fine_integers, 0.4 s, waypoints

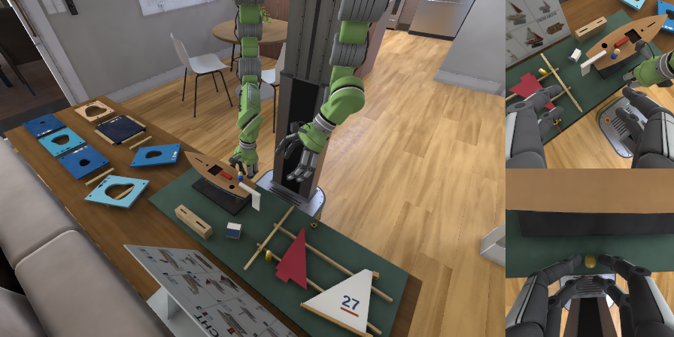R 372 -4 750, 13 -4 -99, -1 -100 4, 23, tips 18 -19 147, 18 20 147, -18 11 146, -18 -11 146. L 391 202 946, 39 -34 -86, -60 -80 4, 90, tips 18 56 147, 18 -50 147, -18 -50 147, -18 50 147. Base. Camera 878 447 1452, -56 -45 -70, -62 79 -1
37231,-353,74996,30914,-47,2023,2306,1831,-1905,14672,1842,2001,14702,-1842,1124,14599,-1842,-1067,14611,39111,20240,94649,27002,-8774,7304,8996,1842,5584,14697,1842,-5012,14687,-1842,-5012,14687,-1842,5014,14686,0,0,0

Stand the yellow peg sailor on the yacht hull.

37473,-498,77992,30915,94,2014,3677,1831,-2605,14672,1842,2701,14702,-1842,2559,14699,-1842,-2616,14640,46783,22767,90696,28296,-6593,7214,5961,1842,4180,14697,1842,-3143,14688,-1842,-3143,14688,-1842,3145,14687,4,-1,-1
